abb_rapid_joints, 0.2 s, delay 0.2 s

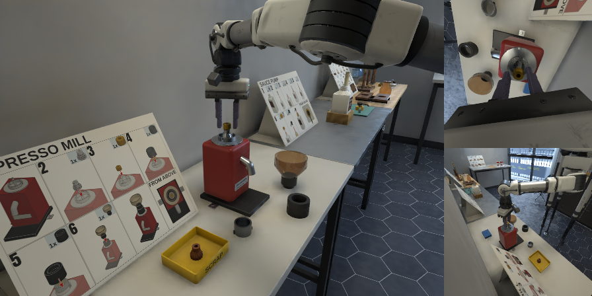R joints -26 106 101 73 72 85 -151, 846 -111 231, 0 1 -100, 96 28 0, 33. Torso joints 646. Camera 524 583 471, 41 -83 -38, -90 -44 -1
MoveAbsJ [-25.5,105.8,100.9,73.1,72.0,84.8,-151.3], vmax, fine, tool0;
g_MoveTo 32.7;
Set_torso [645.6];

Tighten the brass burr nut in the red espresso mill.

MoveAbsJ [-25.5,106.1,101.3,73.1,71.5,84.5,-157.3], vmax, fine, tool0;
